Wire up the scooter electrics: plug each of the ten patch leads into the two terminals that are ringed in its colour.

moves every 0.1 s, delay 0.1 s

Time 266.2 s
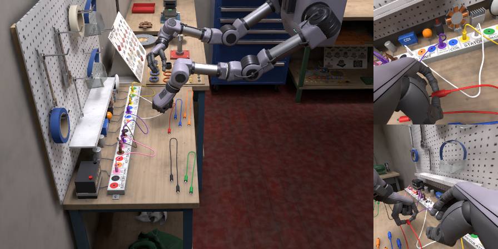C534 R463705669526571434419479445022t515528624i522565625m505565625r489540566l473538560e549683722 L469735629514594532593477527001t515465608i522444609m505455563r488458556l472460551e565685633

L500478548526493493500
L500479544524494493500
L500482540521495493500
L500487530515496495500
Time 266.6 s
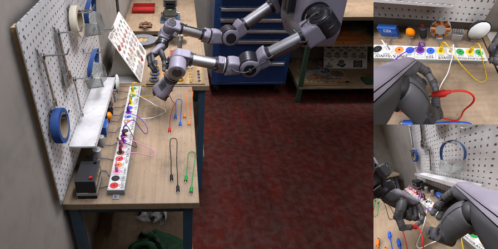C534 R463705669526571434419479445022t515528624i522565625m505565625r489540566l473538560e549683722 L469725649518575563587458524001t515465608i522444609m505455563r488458556l472460551e563682635

L500492519510497497500
L501496508505499498500
L500499502502500499500
hold
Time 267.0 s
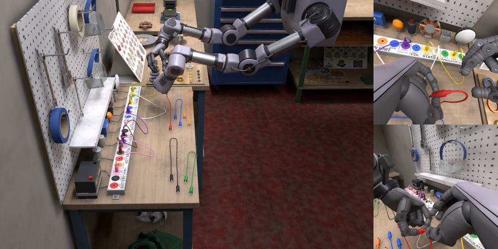C534 R463705669526571434419479445022t515528624i522565625m505565625r489540566l473538560e549683722 L469721659519563575584450521001t515465608i522444609m505455563r488458556l472460551e562681637

hold
Li499506497r500499500
hold
hold
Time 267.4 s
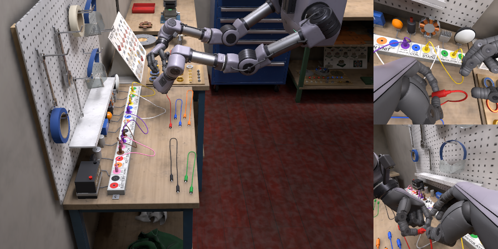C534 R463705669526571434419479445022t515528624i522565625m505565625r489540566l473538560e549683722 L469721659520563576584449520001t515465608i522444609m505455563r488458556l472460551e562681637

hold
hold
R505507496497503502500
R509514493494505504500
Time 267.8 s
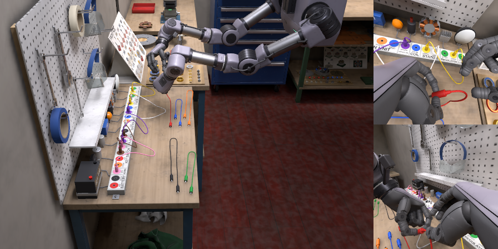C534 R463705669526571434419479445022t515528624i522565625m505565625r489540566l473538560e549683722 L469721659520563575584449520001t515465608i522444609m505455563r488457556l472460551e562681637

R513520490493506504500 L501500500
R510517489495505503500
R506514489
R504511489499501501500t500501500i500498500m500498500
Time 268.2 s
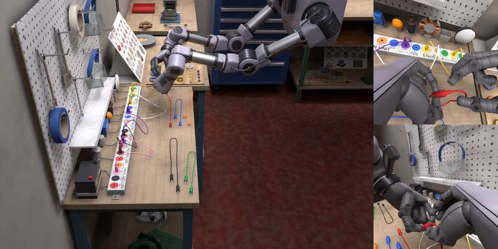C534 R467711666518566427417471453022t515528624i522565625m505565625r489540566l473538560e558693721 L469721659520563575584449520001t515465608i522444609m505455563r488457556l472460551e562681637

R503508491t500505500i499495500m500495500
R502505495i499494500m500495500
R500503498i499494500m500494500
Rt500504500i499494500m500494500
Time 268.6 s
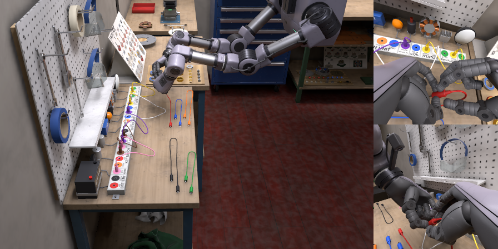C534 R468715662517566427417470454015t515532624i522561626m505562626r489540566l473538560e560694719 L469721659520563575584449520001t515465608i522444609m505455563r488457556l472460551e562681637

Rt500504500i499494500m500494500
Rt500504500i499494499m500494499
Rt500499500i500499499m500494499
Rt501505498i500496498m500498498
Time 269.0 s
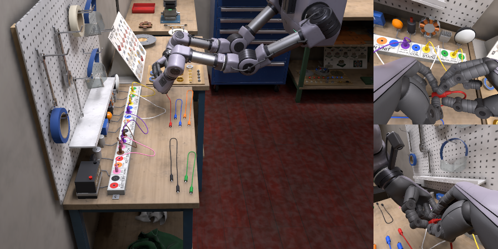C534 R468715662517566427417470454006t515534625i521556626m505555626r489540566l473538560e559694719 L469721659520563575584449520001t515465608i522444609m505455563r488457556l472460551e562681637

Rt502513495i499493497m500496497r500500498l500500498
Rt502516495i499492498m500495497r500500497
Rl500500497
Rt501513496i499491497r500500497
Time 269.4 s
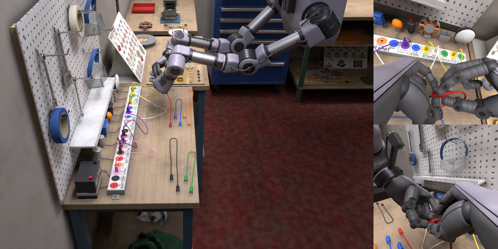C534 R468715662517566427417470454004t515536624i521556626m505555625r489540564l473538558e559694719 L469721659520563575584449520001t515465608i522444609m505455563r488457556l472460551e562681637

Rt501513496m500494497r500500497l500500498 Lt502495498
Rt501514495l500500498 Lt501498499i500503498
Rm500493497r500500497l500500498 L500501499t499500500i500499500
Rt502515495l500500498 Lt500501500
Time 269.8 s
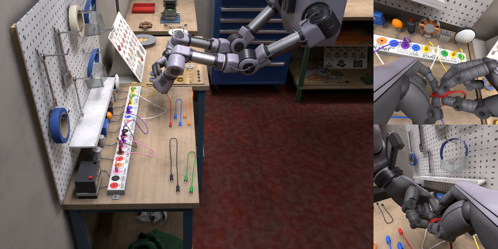C534 R468715662517566427417470454004t515536624i521555626m505554625r489540561l473538556e559694719 L469721659520563575584449520001t515466608i522444609m505455563r488457556l472460551e562681637

Rr500501497l500501498 L501501498i500499500
Ri499491496l500501498 L500500495t500501500i500499500
L500498491t500502500i500498500
Rt502516494m500493496r500501498l500501498 L499497485499500501500t500505500i501493500m500501502r500501501l500501501
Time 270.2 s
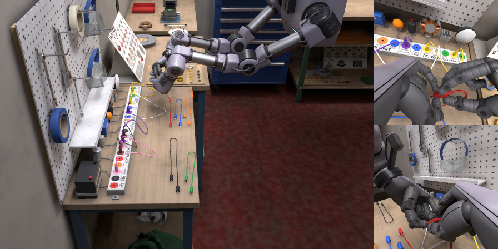C534 R468715662517566427417470454004t515536624i521555626m505554625r488541558l473538553e559694719 L469721658520563575584449520003t515467608i522443610m505455563r488457556l472460551e562681636

L500498479496501501500m500501505r500501505l500501504
Rt502517494i499490496r500501499 L502503473491502503500t500503500m500502507r500503507l500501505
Rr500501500l500501499 L504507466484504505500m500501507r500502507l500501505
L507512461478506507500m500500506r500501505l500501504
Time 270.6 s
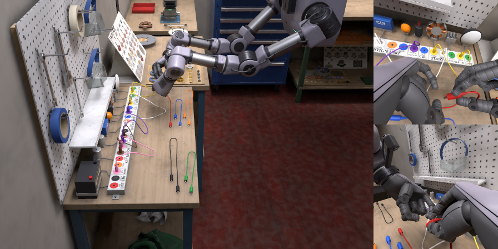C534 R468715662517566427417470454003t515536624i521555625m505554625r488542556l472539551e559694719 L469721650519567571585453522010t515471608i522436610m505456567r488459560l473461554e562682633

L508515458474507508500r500500503l500501504
L510518456472508508500r500500502
L510518457472508507500m500500501
L510517459473508506500
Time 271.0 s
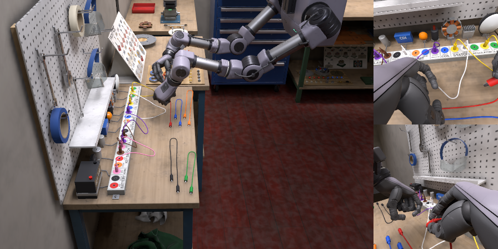C534 R468715662517566427417470454003t515536624i521555625m505554625r488543556l472540551e559694719 L472728632516589542592471527011t515472608i522436610m505456573r489460565l473462559e566688632

L510517461474508506500
L509514468478506505500
L506510479485504503500
L502505489492502502500
